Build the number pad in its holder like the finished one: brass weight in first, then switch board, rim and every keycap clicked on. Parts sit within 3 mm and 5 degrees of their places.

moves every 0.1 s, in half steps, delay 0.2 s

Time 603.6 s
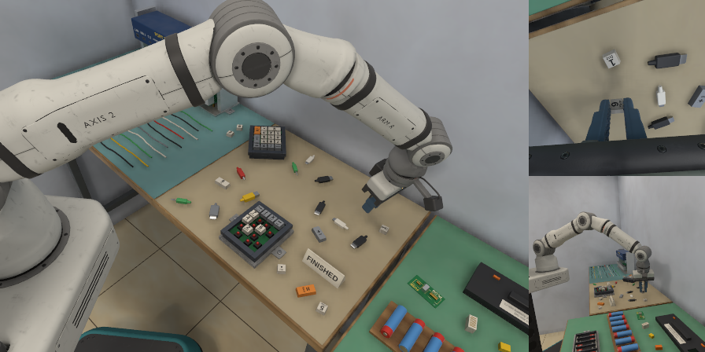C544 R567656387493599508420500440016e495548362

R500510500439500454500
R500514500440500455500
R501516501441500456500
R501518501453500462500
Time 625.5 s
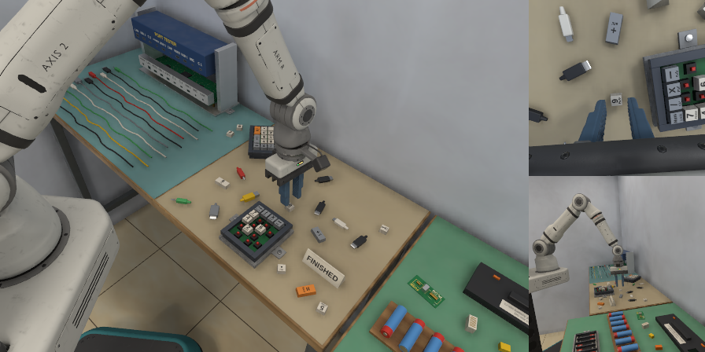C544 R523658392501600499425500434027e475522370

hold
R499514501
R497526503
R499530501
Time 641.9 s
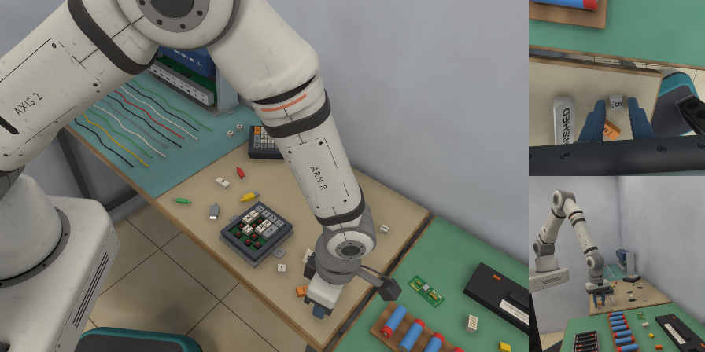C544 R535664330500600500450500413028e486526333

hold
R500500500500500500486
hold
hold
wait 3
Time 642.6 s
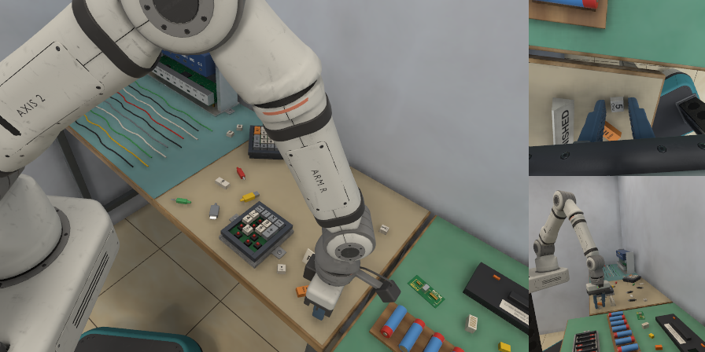C544 R535664330500600500450500413028e486526333

hold
R499500499500500500496
hold
R500500500
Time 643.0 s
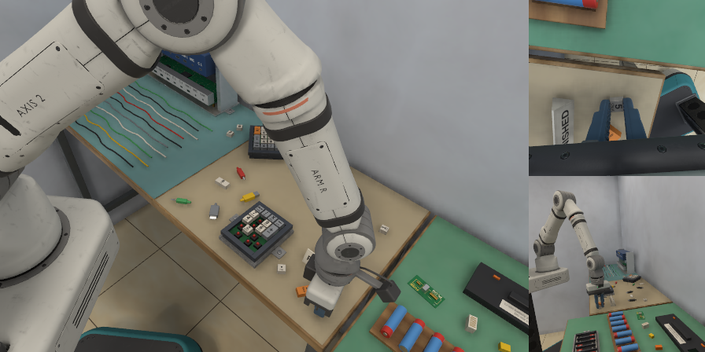C544 R535664330500600500450500413016e486526333

hold
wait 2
R499476501500494500500
R496452504500484500500
R488440514500460500500
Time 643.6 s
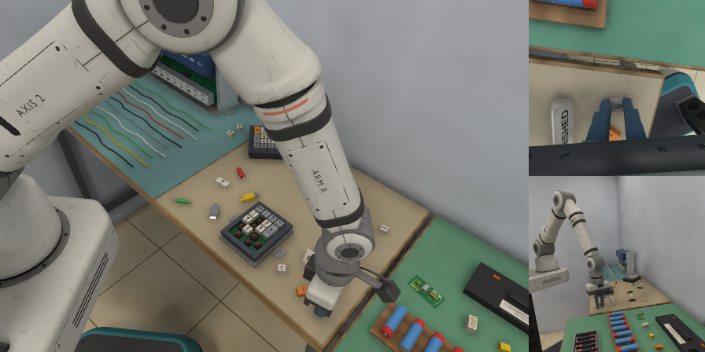C544 R535661330500600500453500412016e485525333

R481442527500434500500
R474456536500420500500
R467472540500418500500
R467484540500420500500
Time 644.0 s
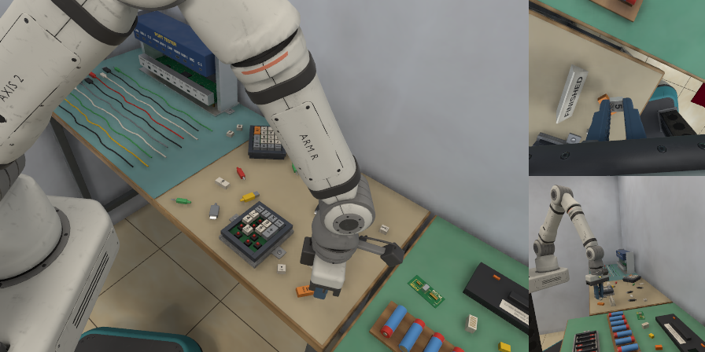C544 R531651335500600500493500400016e477516336

R470492540501420501500
R471496539501418501500
R471498539500418500500
R470500538500420500500
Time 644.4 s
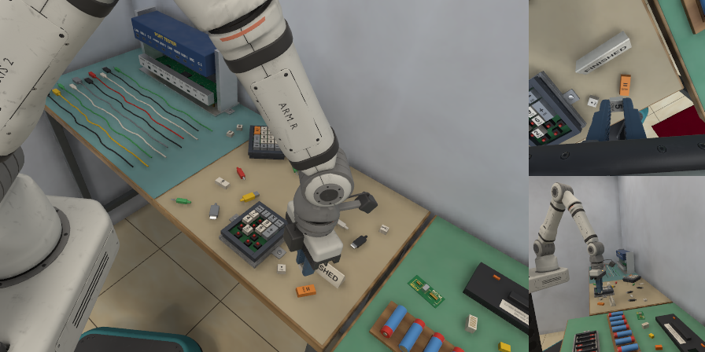C544 R524648344500600500551500414016e473512341

R471500536500420500500
R471500536500418500500
R471500536500418500500
R471502539501420501500
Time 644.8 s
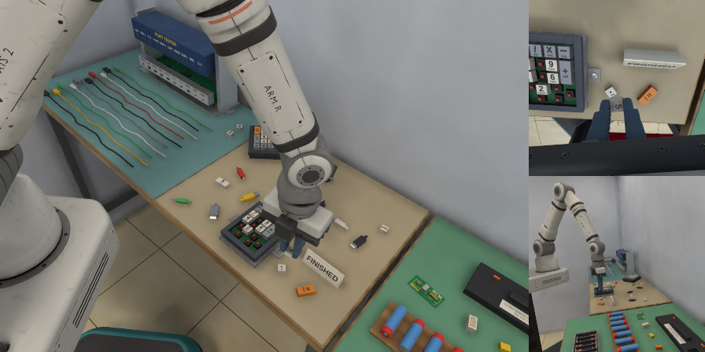C544 R517649353500600500594500466016e470510346

R471504539501420501500
R470504540501418499500
R467504543501418499500
R462508545500420500500
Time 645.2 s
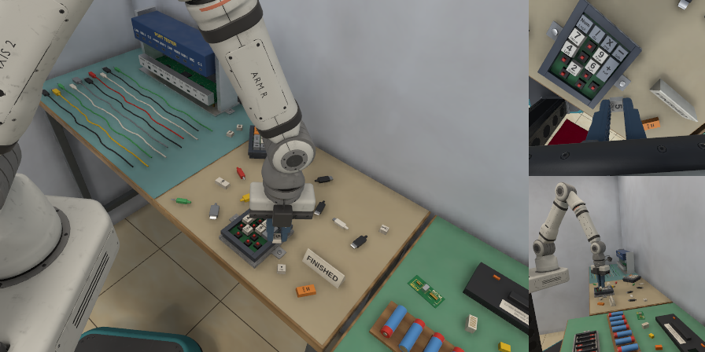C544 R512649361500600500598500518016e468509351

R462514547500422500500
R465520545501438501500
R471520536501458501500
R483514519500478500500
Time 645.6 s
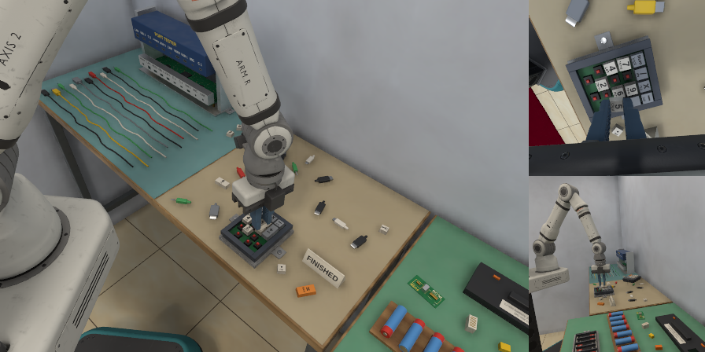C544 R504652371500600500574500567016e466510358

hold
hold
hold
hold
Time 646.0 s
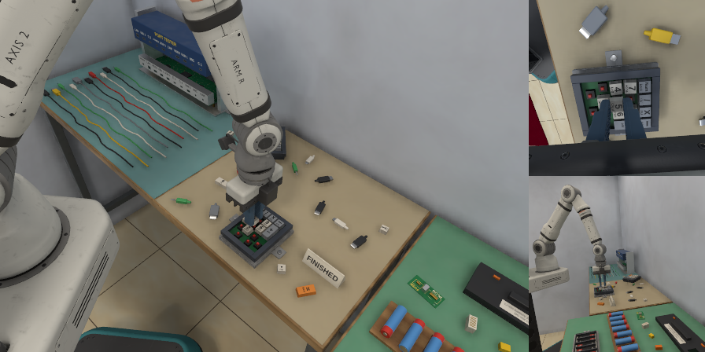C544 R502654373500600500567500574016e467510360

R503508500
R503514500
R503514500
R500508500
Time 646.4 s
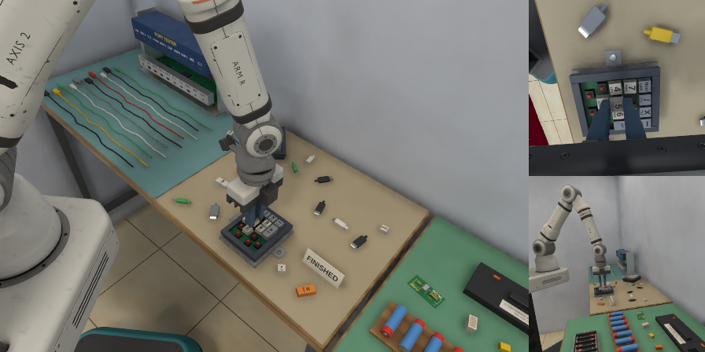C544 R502656373500600500568500574016e468512361

hold
R500502500500500500510
R500502500500500500507
hold
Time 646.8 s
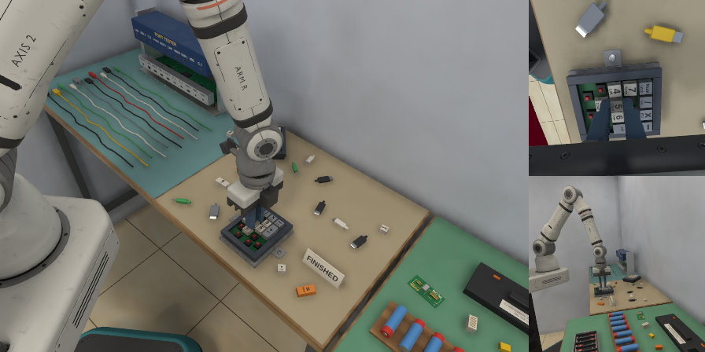C544 R502657373500600500568500574018e469512361

hold
R500500500
R500494500
R500490500500500500477
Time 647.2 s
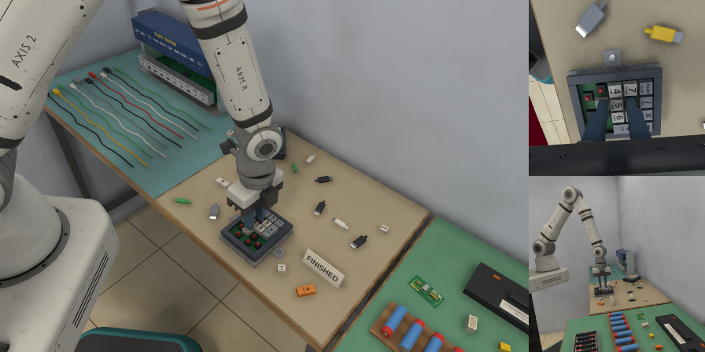C544 R502657373500600500568500574023e469512361

R500492500
hold
hold
R500500500
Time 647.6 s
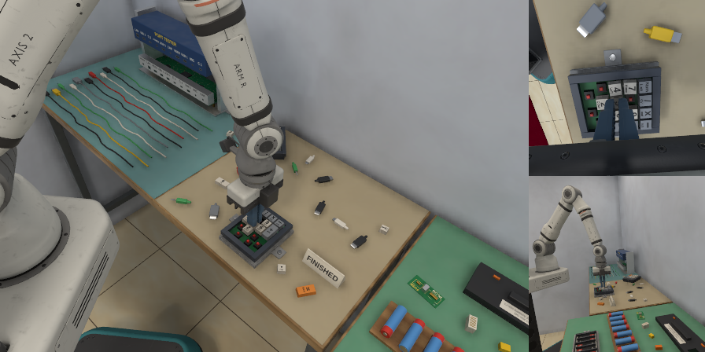C544 R502655373500600500568500574000e468512361

R500506500
R500514500
R500518500
R500520500
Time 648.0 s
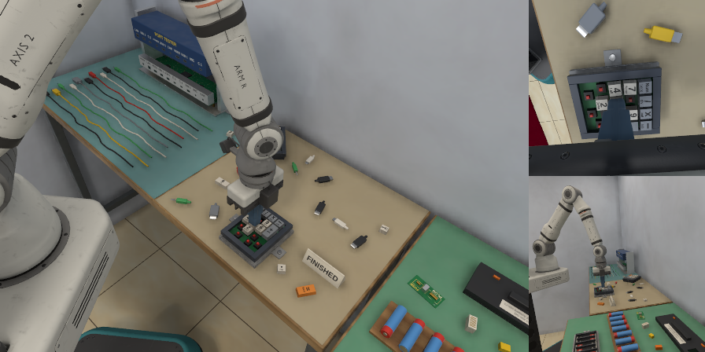C544 R502657373500600500568500574000e469512361

R500522500
hold
hold
R500510500
R500496500500500500528
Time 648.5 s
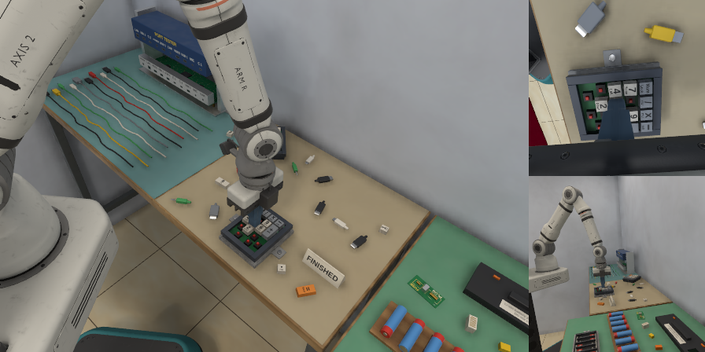C544 R502657373500600500568500574000e469513361

R508478500500502500500
R524460502500510500500
R562462504500528500500
R602476508500548500500
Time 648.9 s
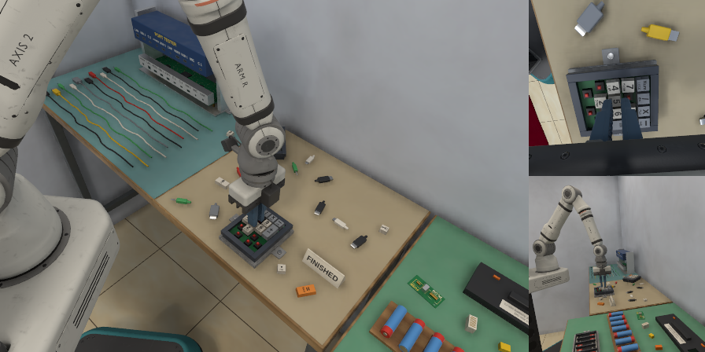C544 R506651374500600500572500570024e466510360

R623490509500564500500
R626498509500574500500
R623500509500578500500
R623502509500580500500
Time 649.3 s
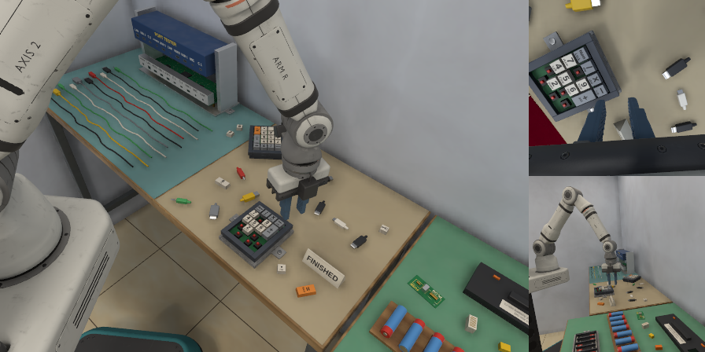C544 R529649375500600500594500534028e475517358

R624508508499580499500
R624514508499578499500
R621522508501572499500
R612530509501560499500
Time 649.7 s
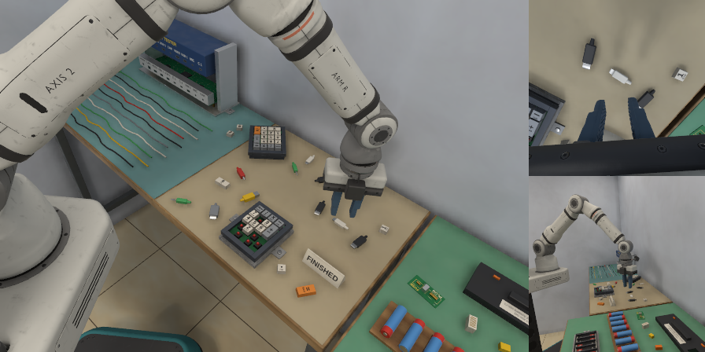C544 R559651377499600500595501470028e487532359

R585532507499540499500
R557528504499522499500
R527514502500510497500
hold
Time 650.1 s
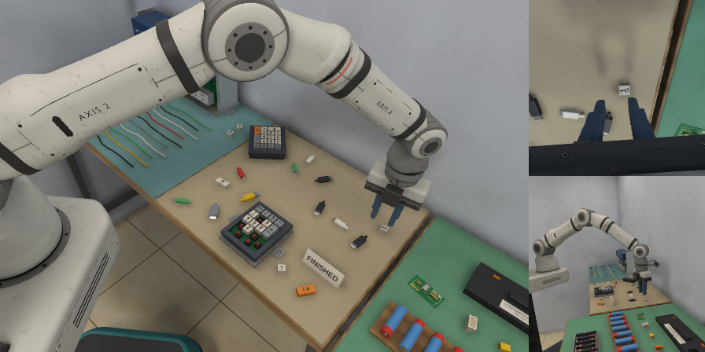C544 R574657378499600500584501446028e497551359

hold
hold
R500514500
R500528500
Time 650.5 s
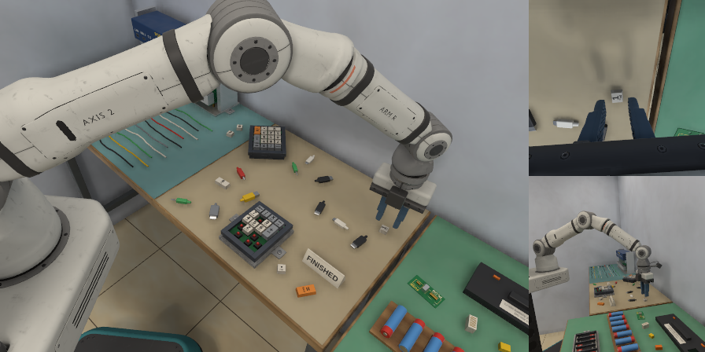C544 R575657378500600500584500445028e497551359

R500532500
R500524500
R500512500
R500506500
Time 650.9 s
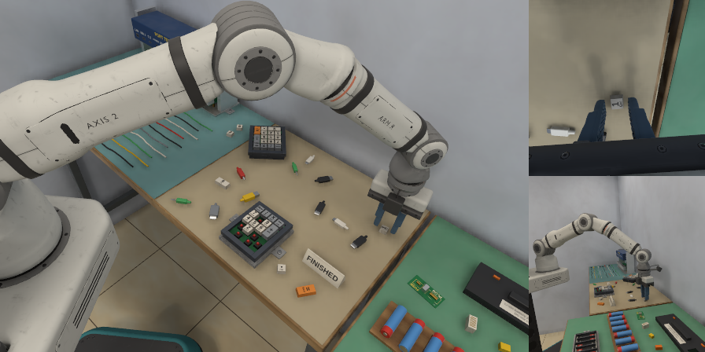C544 R575663378500600500584500445028e498555359

hold
R500500500500498500486
hold
hold
